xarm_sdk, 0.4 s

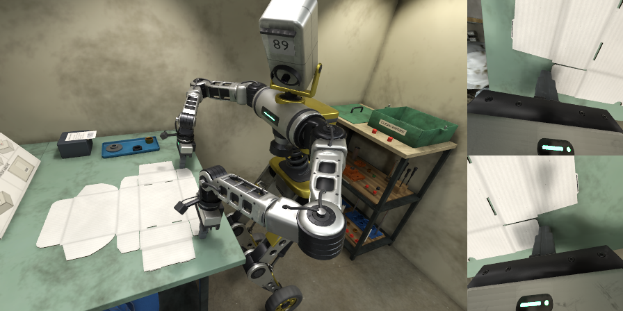R 390 -194 16, 14 -1 -99, -4 -100 0, 0. L 403 189 16, 14 0 -99, -3 -100 0, 0. Base. Camera 530 660 599, -35 -78 -52, -93 37 7
right.set_servo_cartesian([389.8, -193.7, 16.0, 179.7, -8.1, -2.2])
right.set_gripper_position(0)
left.set_servo_cartesian([402.6, 188.8, 15.8, 180.0, -8.1, -1.6])
left.set_gripper_position(0)
base.move(0.0, 0.0, 0.0)

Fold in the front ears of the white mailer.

right.set_servo_cartesian([380.1, -188.8, 24.2, 180.2, -7.9, -0.2])
left.set_servo_cartesian([380.0, 189.0, 24.0, 179.6, -8.2, 0.6])
